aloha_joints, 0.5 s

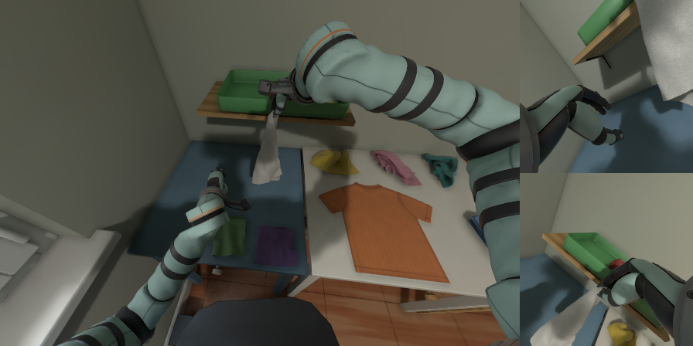R joints 91 53 -53 115 87 -103 117, 534 -63 1128, 21 23 -95, 98 -4 21, 0, tips 13 39 102, 18 46 105, 3 45 104. L joints 21 9 -31 123 0 -94 82, 497 90 903, 49 -12 -86, -85 -28 -45, 40, tips 12 -13 104, 18 -65 106, 3 -65 105. Torso joints 232. Base. Head -3 41. Camera 149 -4 1353, 65 -4 -76, -5 -100 1
[0.362, 0.159, -0.534, 2.150, -0.001, -1.637, 1.437, 0.49, 0.012, -0.013, 0.104, 0.018, -0.065, 0.106, 0.003, -0.065, 0.105, 1.589, 0.932, -0.932, 2.006, 1.519, -1.806, 2.035, 0.00, 0.013, 0.039, 0.102, 0.018, 0.046, 0.105, 0.003, 0.045, 0.104, 0.232, 0.000, 0.000, 0.000, -0.049, 0.719]

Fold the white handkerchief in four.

[0.369, 0.219, -0.760, 2.106, -0.372, -1.576, 1.638, 0.59, 0.012, -0.009, 0.104, 0.018, -0.069, 0.105, 0.003, -0.069, 0.105, 1.667, 0.892, -0.956, 1.940, 1.572, -1.870, 2.099, 0.00, 0.014, 0.048, 0.098, 0.017, 0.036, 0.101, 0.004, 0.042, 0.103, 0.233, 0.000, 0.000, 0.000, -0.049, 0.719]
